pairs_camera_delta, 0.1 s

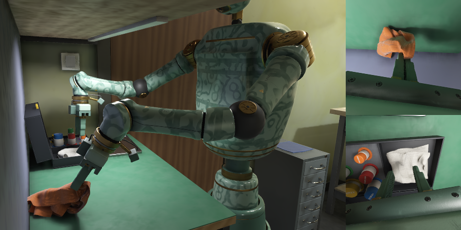R -390 72 1124, -5 100 9, 61 10 -79, 41. L -241 172 670, -57 81 13, 12 24 -96, 2. Base. Camera 404, 3 -98 -19

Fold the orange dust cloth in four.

R: position x=+29 y=-7 z=-7 rotation rx=-4.5 ry=-8.2 rz=-0.7 grip=+6 | L: position x=+28 y=-39 z=+25 rotation rx=+0.2 ry=+6.6 rz=-1.0 grip=-2 | base forward=+0 left=+0 turn_left=+0.0
